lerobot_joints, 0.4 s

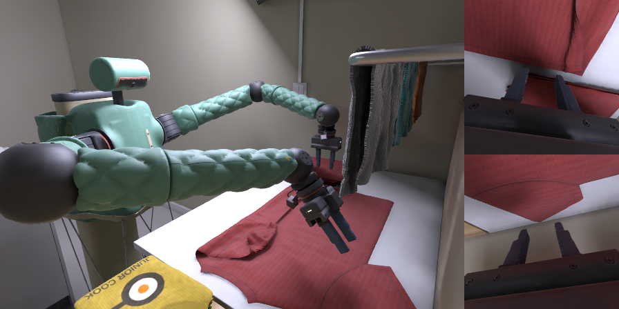R joints 106 42 -108 103 59 -72 85, 913 -217 910, 61 -18 -77, 29 96 0, 44. L joints 116 47 -118 96 106 -79 116, 830 312 913, 0 0 -100, -96 28 0, 44. Torso joints 507. Base. Camera 884 -787 1285, -38 88 -29, 92 39 -4
{"right_j1.pos": 105.7, "right_j2.pos": 42.0, "right_j3.pos": -108.5, "right_j4.pos": 103.0, "right_j5.pos": 58.6, "right_j6.pos": -72.4, "right_j7.pos": 85.2, "right_grip.pos": 40, "left_j1.pos": 115.5, "left_j2.pos": 47.3, "left_j3.pos": -118.4, "left_j4.pos": 95.5, "left_j5.pos": 105.7, "left_j6.pos": -79.3, "left_j7.pos": 116.0, "left_grip.pos": 40, "t1.pos": 506.5, "forward.pos": 0.0, "left.pos": 0.0, "turn_left.pos": 0.0}

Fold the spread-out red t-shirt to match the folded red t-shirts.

{"right_j1.pos": 105.8, "right_j2.pos": 42.0, "right_j3.pos": -108.5, "right_j4.pos": 103.0, "right_j5.pos": 58.7, "right_j6.pos": -72.5, "right_j7.pos": 85.2, "right_grip.pos": 40, "left_j1.pos": 116.7, "left_j2.pos": 48.7, "left_j3.pos": -119.3, "left_j4.pos": 97.8, "left_j5.pos": 105.7, "left_j6.pos": -79.2, "left_j7.pos": 116.7, "left_grip.pos": 40, "t1.pos": 505.6, "forward.pos": 14.8, "left.pos": -4.3, "turn_left.pos": 0.0}
